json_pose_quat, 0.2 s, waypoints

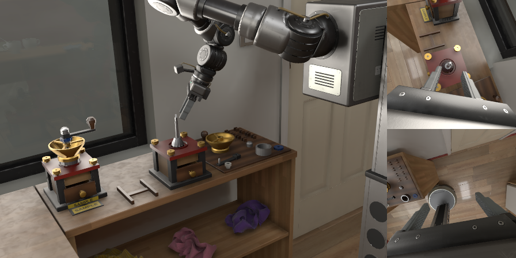R 453 -281 369, 0 0 -100, 0 -100 0, 110. L 423 424 226, 25 42 -87, 87 -50 1, 47. Base. Camera -781 1090 674, 81 -47 -35, -52 -85 -5
{"right": {"position": [0.453, -0.281, 0.369], "rotation": [0.001, 1.000, 0.000, 0.000], "gripper": 0.110}, "left": {"position": [0.423, 0.424, 0.226], "rotation": [0.125, -0.837, -0.485, -0.222], "gripper": 0.047}, "base": [0.000, 0.000, 0.000]}

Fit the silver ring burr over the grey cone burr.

{"right": {"position": [0.454, -0.282, 0.368], "rotation": [0.000, 1.000, 0.000, 0.000]}, "left": {"position": [0.418, 0.374, 0.215], "rotation": [0.121, -0.852, -0.462, -0.216], "gripper": 0.076}}
